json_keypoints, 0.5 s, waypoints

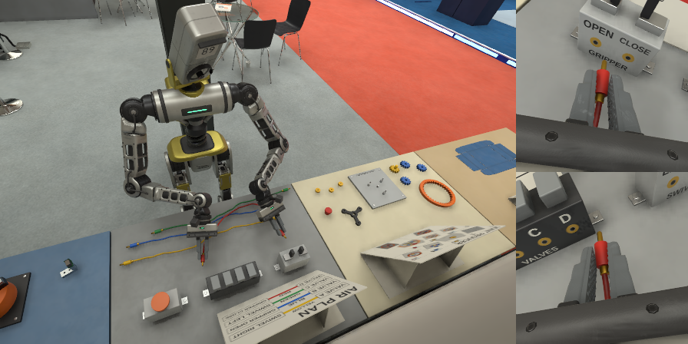R 538 -113 76, 79 -23 -57, -28 -96 1, 14. L 546 212 77, 80 22 -56, 26 -97 0, 14. Base. Camera 937 -125 1001, -59 30 -75, 37 92 8
{"right": {"points": [443.4, -85.2, 144.1, 542.6, -97.1, 75.5, 533.1, -129.4, 75.7]}, "left": {"points": [449.8, 186.5, 144.5, 550.2, 196.1, 77.4, 541.6, 228.7, 77.5]}, "base": [0.0, 0.0, 0.000]}

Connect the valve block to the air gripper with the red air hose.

{"right": {"points": [467.4, -93.0, 115.6, 566.2, -84.5, 47.2, 565.9, -104.6, 47.2]}, "left": {"points": [473.2, 196.5, 115.5, 572.6, 186.5, 48.3, 572.7, 206.5, 48.3]}}
